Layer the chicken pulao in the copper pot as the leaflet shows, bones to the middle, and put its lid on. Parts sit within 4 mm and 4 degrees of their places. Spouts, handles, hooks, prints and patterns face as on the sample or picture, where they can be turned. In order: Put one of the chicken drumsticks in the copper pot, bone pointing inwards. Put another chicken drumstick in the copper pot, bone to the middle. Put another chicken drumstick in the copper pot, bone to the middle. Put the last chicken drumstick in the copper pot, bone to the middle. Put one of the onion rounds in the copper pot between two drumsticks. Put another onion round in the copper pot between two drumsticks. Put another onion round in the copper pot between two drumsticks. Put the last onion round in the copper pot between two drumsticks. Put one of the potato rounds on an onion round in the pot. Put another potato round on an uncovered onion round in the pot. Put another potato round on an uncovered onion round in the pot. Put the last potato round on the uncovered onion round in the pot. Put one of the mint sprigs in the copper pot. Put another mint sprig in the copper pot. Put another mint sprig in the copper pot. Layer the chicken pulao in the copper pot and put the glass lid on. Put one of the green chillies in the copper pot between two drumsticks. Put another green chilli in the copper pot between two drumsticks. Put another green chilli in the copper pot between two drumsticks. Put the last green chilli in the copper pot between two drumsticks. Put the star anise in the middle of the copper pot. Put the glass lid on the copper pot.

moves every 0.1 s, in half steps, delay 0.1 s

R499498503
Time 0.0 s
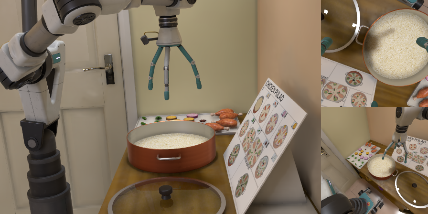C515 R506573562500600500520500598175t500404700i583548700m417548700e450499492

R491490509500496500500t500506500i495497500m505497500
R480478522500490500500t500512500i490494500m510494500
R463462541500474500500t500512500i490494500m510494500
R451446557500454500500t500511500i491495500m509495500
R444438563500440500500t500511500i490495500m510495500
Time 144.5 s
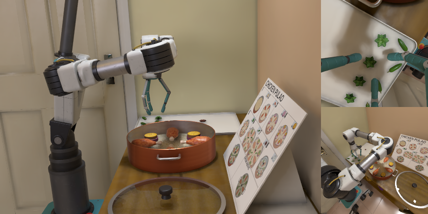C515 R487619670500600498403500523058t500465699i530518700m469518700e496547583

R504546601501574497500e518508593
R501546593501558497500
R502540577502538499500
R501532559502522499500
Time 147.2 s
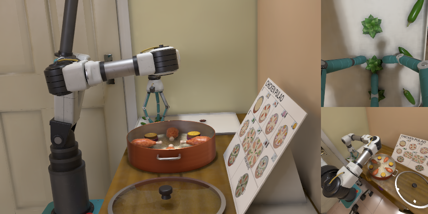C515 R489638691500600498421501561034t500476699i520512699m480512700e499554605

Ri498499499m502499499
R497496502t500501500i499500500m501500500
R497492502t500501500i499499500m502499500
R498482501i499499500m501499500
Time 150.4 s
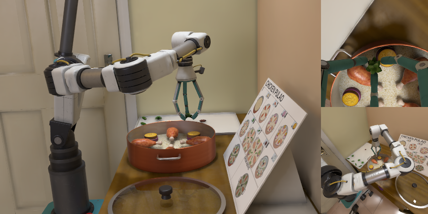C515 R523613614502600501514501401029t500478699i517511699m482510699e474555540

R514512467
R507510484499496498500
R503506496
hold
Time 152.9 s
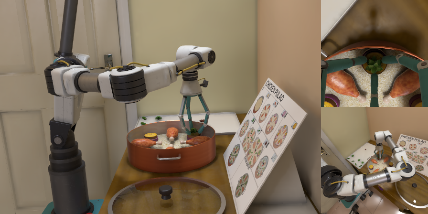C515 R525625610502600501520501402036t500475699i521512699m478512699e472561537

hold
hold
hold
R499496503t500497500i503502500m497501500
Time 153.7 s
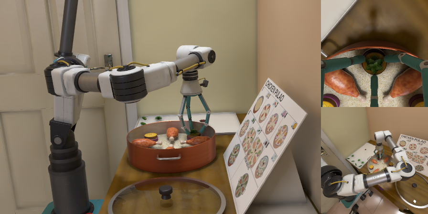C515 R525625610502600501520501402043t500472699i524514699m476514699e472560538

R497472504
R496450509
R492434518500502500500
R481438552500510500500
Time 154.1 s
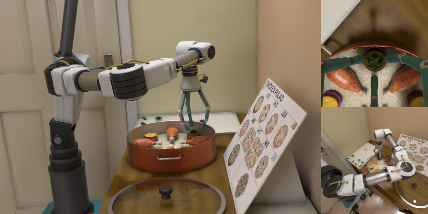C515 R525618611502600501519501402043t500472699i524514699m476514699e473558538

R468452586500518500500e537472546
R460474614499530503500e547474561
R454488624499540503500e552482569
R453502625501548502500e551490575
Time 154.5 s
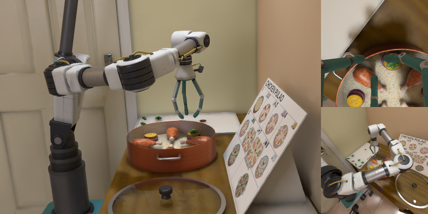C515 R519612628501600501504501400043t500472699i524514699m476514699e480553548

R454510626501552502500
R455514626503554501500
R453516625501554502500
R454520624501554502500
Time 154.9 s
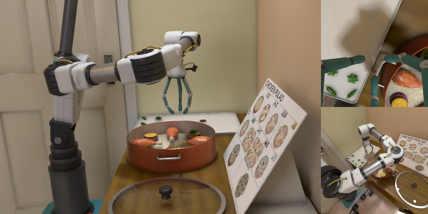C515 R512615649501600501473501404043t500472699i524514699m476514699e489552563

R454522624501556502500
R454524624501556502500
R454526624503556501500
R453526622502554499500e525500607
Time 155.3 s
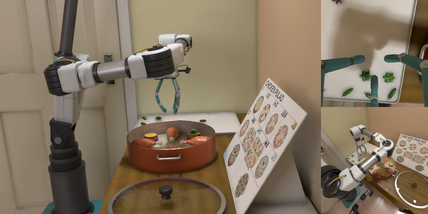C515 R504619670500600501443501418043t500472699i524514699m476514699e496552582

R453528622500554500500e520502610
R455530621501552502500e515504613
R455532621501550502500
R459532612503540501500
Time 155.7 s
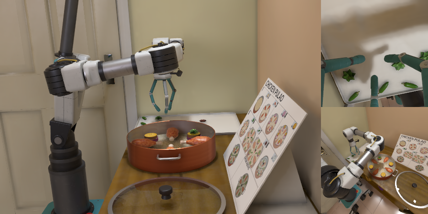C515 R496624691500600501420500440043t500472699i524514699m476514699e499552602

R463530598502528499500
R470526578502516499500
R476522559500508500500
R485516538500504500500
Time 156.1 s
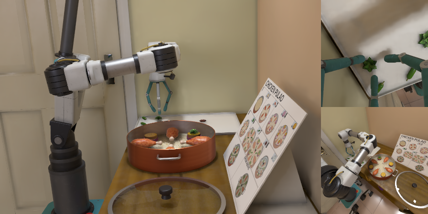C515 R491629706500600501413500451043t500472699i524514699m476514699e499554617

R491510521
R496504509
hold
hold
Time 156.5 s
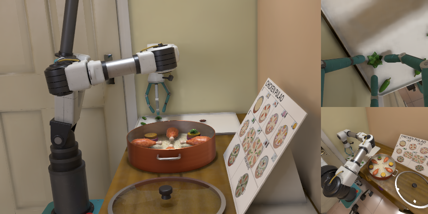C515 R490631709500600501413500451043t500472699i524514699m476514699e498555620

hold
R498508501
R497518502502500499500
R496530500
R496534500
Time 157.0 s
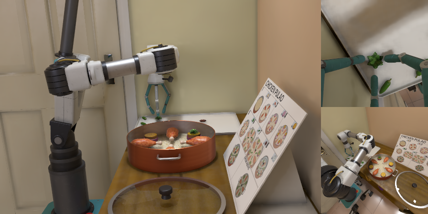C515 R490634709500600502413501451043t500472699i524514699m476514699e499556619

R497528502
R498520501
R498510501
hold
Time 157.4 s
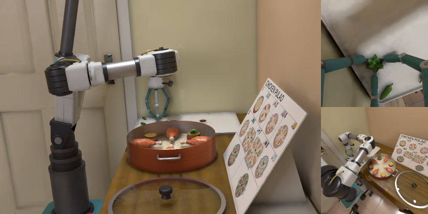C515 R490638709500600502413501451043t500472699i524514699m476514699e499559619

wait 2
Rt500502500i498499500m502499500
Rt500504500i496498500m504498500
Rm504498500
Rt500504500i496498500m504498500
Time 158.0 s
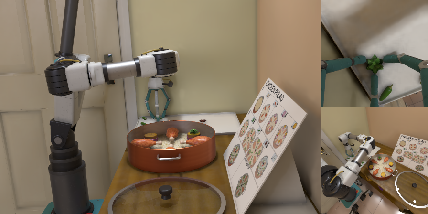C515 R490638709500600502413501451036t500476699i521513699m479512699e499559619

Rt500501500i499499500m502499500
Rt500501500i499499500
Ri499499500m502499500
R498492501
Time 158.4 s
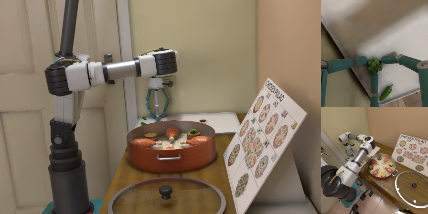C515 R490638709500600502413501451032t500478699i519511699m481511699e499559619

R498486501i499499500
R498476497t500501500i499499500
R499472489
R499478473
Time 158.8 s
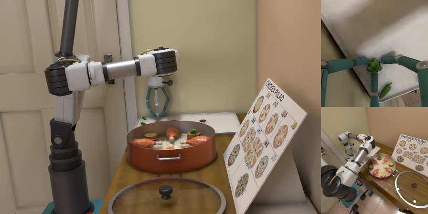C515 R490635708500600502413501451029t500478699i518510699m483510699e499557619

R498492460t500501500i499500500
R497510463
R497520474
R496522489
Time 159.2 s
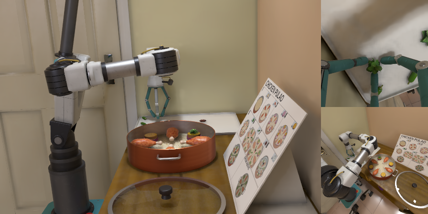C515 R489636702500600502413501451028t500479699i517510699m483510699e499557612

R498516497
R500510500
hold
hold
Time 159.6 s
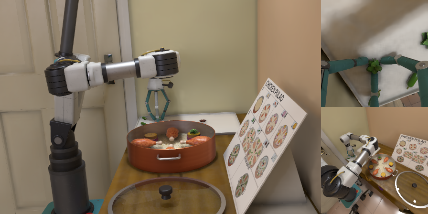C515 R490638701500600502413501451028t500479699i517510699m483510699e500558612

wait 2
Rt500499500i501501500m499501500
Rt500497500i503502500m497502500
Rt500496500i504502500m496502500
hold
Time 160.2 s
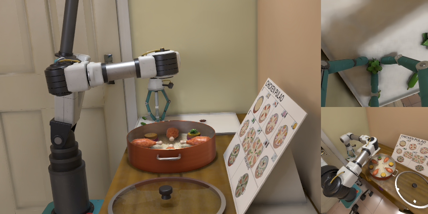C515 R490638701500600502413501451032t500477699i519512699m481511699e500559612

hold
hold
hold
Rt500498500i502501500m498501500
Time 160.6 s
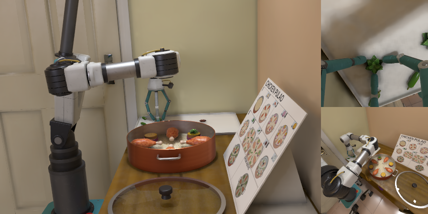C515 R490638701500600502413501451037t500475699i521512699m479512699e500559612

R498496501t500497500i503502500m497502500
hold
R498492501
R498486501
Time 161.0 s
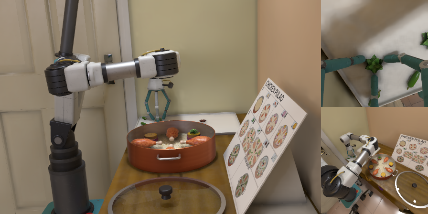C515 R490638701500600502413501451043t500472699i524514699m476514699e500558612

R498476501500498500500
R498464501500494500500
R497456504500486500500
R497462504499464498500
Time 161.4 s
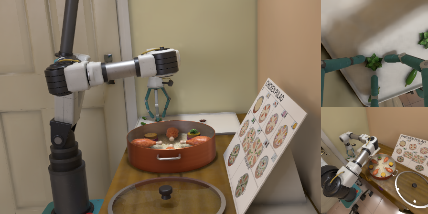C515 R490634701500600502414501450043t500472699i524514699m476514699e499556612

R497478504497444499500
R498490501497428499500
R499496503497424499500
R499500503497422499500
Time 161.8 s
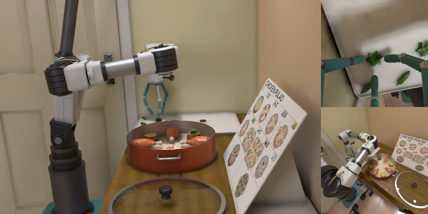C515 R489630701500600501435501424043t500472699i524514699m476514699e499555612

R497502504497422499500
R497504504497428499500
R498502501497436499500
R498502501498448501500
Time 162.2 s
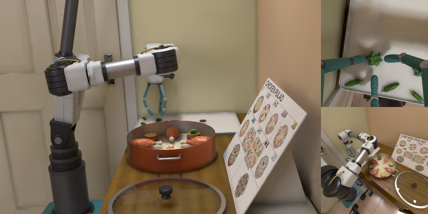C515 R489630702500600499474500403043t500472699i524514699m476514699e499556614

R498502501498460501500
R498502501498474501500
R498500501497484499500
hold
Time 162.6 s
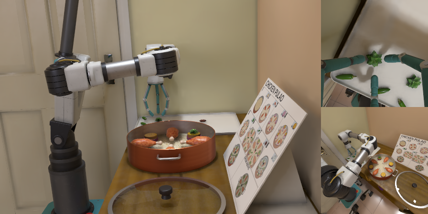C515 R489631701500600498497498400043t500472699i524514699m476514699e499557614

R499498503500498500500
hold
hold
hold
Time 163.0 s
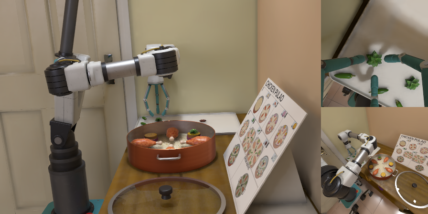C515 R490631701500600498499498400043t500472699i524514699m476514699e499557614

R498508501
R499518503499502498500
R499530503499504498500
R499534503
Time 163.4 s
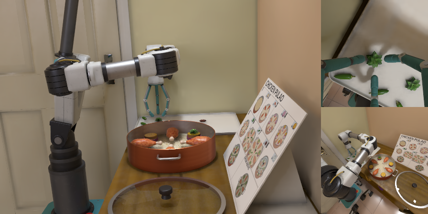C515 R490633701500600498498498400043t500472699i524514699m476514699e499558615

R499530503
R498520501
R498510501
hold
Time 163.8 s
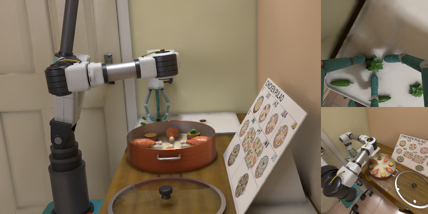C515 R490638702500600498497498400043t500472699i524514699m476514699e499560615

hold
hold
Rt500502500i498499500m502499500
Rt500504500i496498500m504498500
Ri496498500m504498500
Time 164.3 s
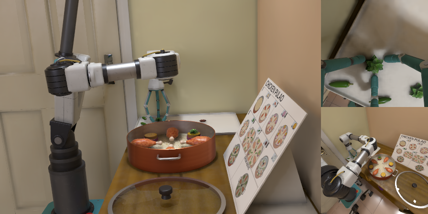C515 R490638702500600498497498400039t500474699i522513699m478513699e499560615

Rt500504500i496498500m504498500
Rt500501500i499499500m502499500
Rt500501500i499499500
Ri499499500m501499500
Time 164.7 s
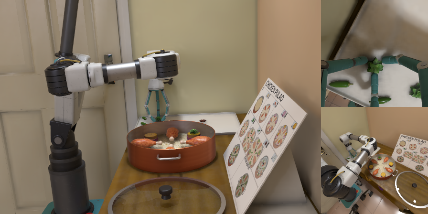C515 R490638702500600498497498400032t500477699i519511699m481511699e499560615

hold
Ri499499500m502499500
Rt500501500
R499498503
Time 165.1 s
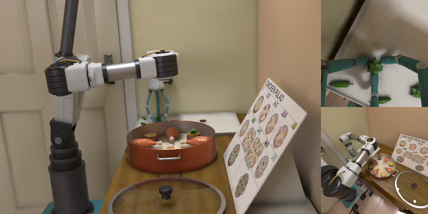C515 R490638702500600498497498400030t500478699i518510699m483510699e499560615

R499492503i499499500
R498482501t500501500
R498468497500502500500
R496456489500504500500
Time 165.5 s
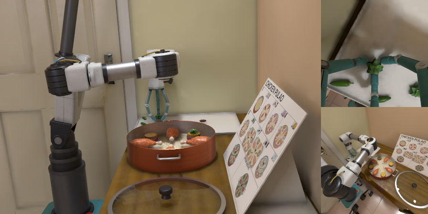C515 R490636701501600498497498400028t500479699i517510699m483510699e499559615

R494450464500514500500t500499500i501501500m498501500
R493450442500522500500
R494464448500522500500
hold
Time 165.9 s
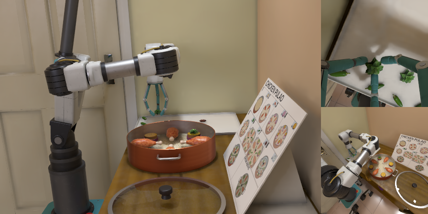C515 R489628694501600499487499401030t500478699i518510699m481511699e499555607

hold
hold
hold
hold
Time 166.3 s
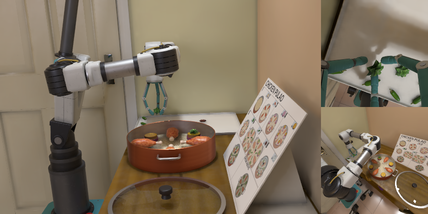C515 R489627693500600498485498401031t500478699i518511699m481511699e499555606

hold
R497496495
R497494486500502500500
R495490471500506500500
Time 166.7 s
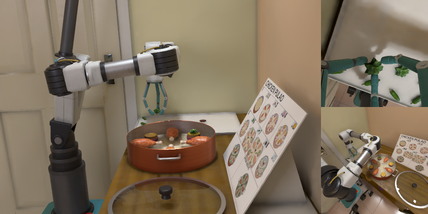C515 R489627692500600498484498401031t500478699i518511699m481511699e499554605

R496488456500512500500
R493484442500524500500
R493480430500540500500
R492478429500554500500
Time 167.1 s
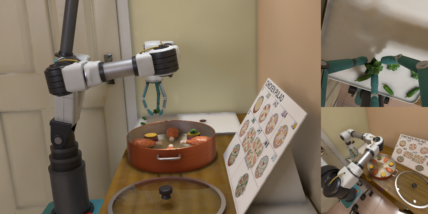C515 R488625683500600499472499404031t500478699i518511699m481511699e499553595

R492480429500562500500
R493482430500568500500
R494482432500570500500
R494482435500570500500
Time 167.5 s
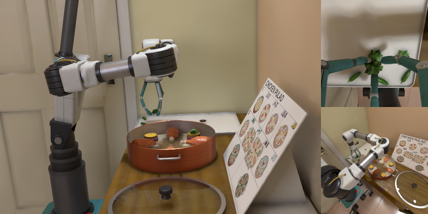C515 R487622670500600500437500422031t500478699i518511699m481511699e496551582

R494482435500568500500
R494484435498568501500
R493484433498570501500
R493484433498570501500e467484429
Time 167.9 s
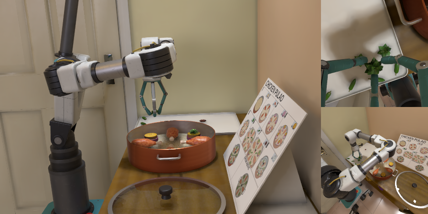C515 R487619658500600500411500454031t500478699i518511699m481511699e492549570

R493484433500570500500
R494484435500570500500
R494484435500570500500
R494484435498570501500
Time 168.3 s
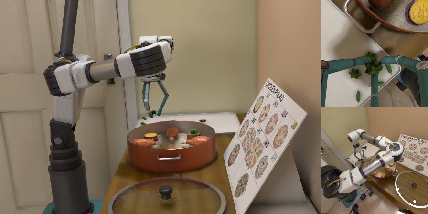C515 R486617646500600501400500495031t500478699i518511699m481511699e485547557

R493484433499568503500
R494486432499568503500
R494488432498568501500
R494490432498570501500e442494434
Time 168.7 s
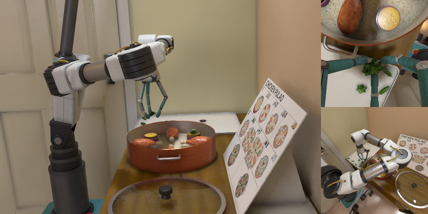C515 R485614634499600501406499535031t500478699i518511699m481511699e477546546

R493490430498568501500
R492492424500562500500
R491496422500554500500
R493502430500538500500
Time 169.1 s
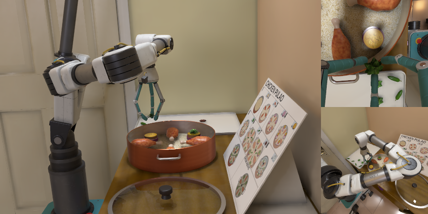C515 R484613621500600502427499568031t500478699i518511699m481511699e466546534

R494508444498524501500
R495512466
R496512484498504501500
hold
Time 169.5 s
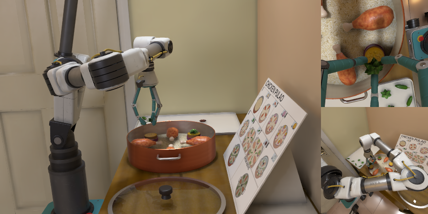C515 R483615613499600501434498575031t500478699i518511699m481511699e459549528

hold
R499498503
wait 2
R499508503
R499518503
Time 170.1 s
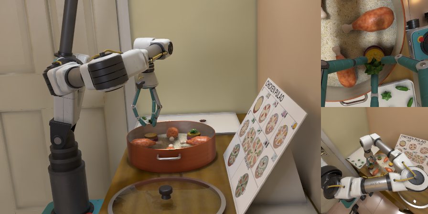C515 R483616613499600501434499575031t500478699i518511699m481511699e459549528

R497532504
R497538504
R497536502
R498528501
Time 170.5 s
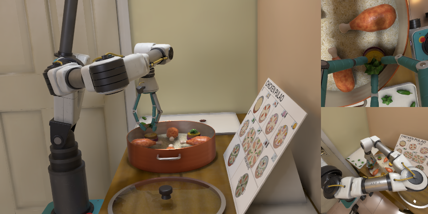C515 R483622613499600501434499575031t500478699i518511699m481511699e460552528

R498518501
R499510503
hold
hold
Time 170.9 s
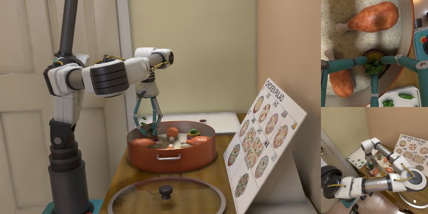C515 R483625613499600501434499575031t500478699i518511699m481511699e460553528

hold
hold
R498498501
R497498499
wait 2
R498498501
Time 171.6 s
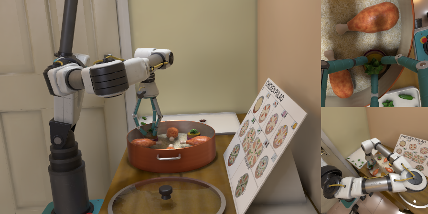C515 R483625613499600501434499575031t500478699i518511699m481511699e460553527

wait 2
Rt500497500i503502500m497501500
hold
Rm498501500
hold
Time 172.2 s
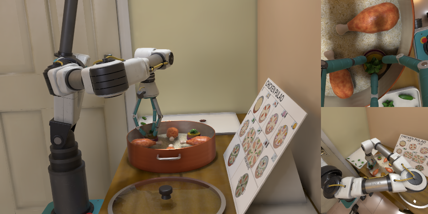C515 R483625613499600501434499575037t500475699i521512699m478512699e460553527

hold
hold
Rt500497500i503502500m497502500
hold
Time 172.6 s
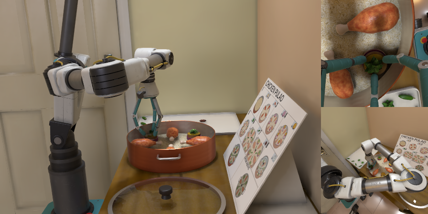C515 R483625613499600501434499575038t500474699i522513699m478513700e460553527

hold
hold
hold
hold
